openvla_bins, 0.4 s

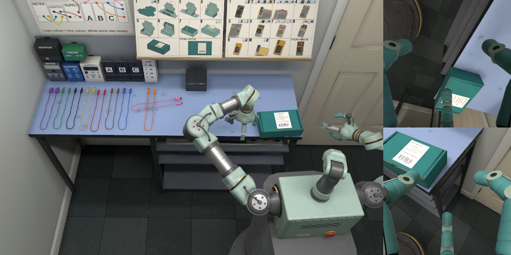R 678 -14 1786, -46 -31 83, 87 3 50, 83, tips 0 -50 147, 43 25 146, -43 25 147. L 242 2 1740, 1 57 82, -80 -48 35, 105, tips 0 60 147, 52 -30 146, -52 -30 147. Base. Camera 2421, -1 -57 -82

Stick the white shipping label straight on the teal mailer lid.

done
